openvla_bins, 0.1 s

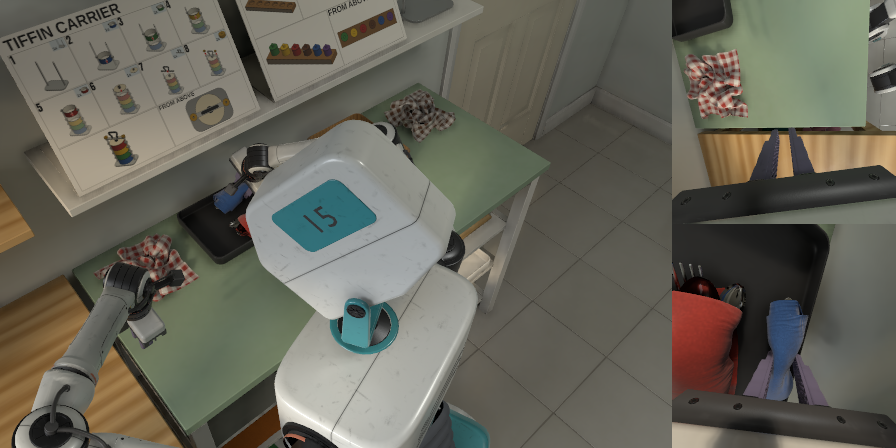R -254 -101 1620, -29 19 94, -59 -81 -2, 34. L -395 230 1195, -18 51 84, 66 69 -28, 18. Base. Camera 1942, 0 -67 -74

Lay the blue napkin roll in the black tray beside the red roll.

127 127 128 128 128 128 103 128 128 128 128 128 128 36 128 128 128
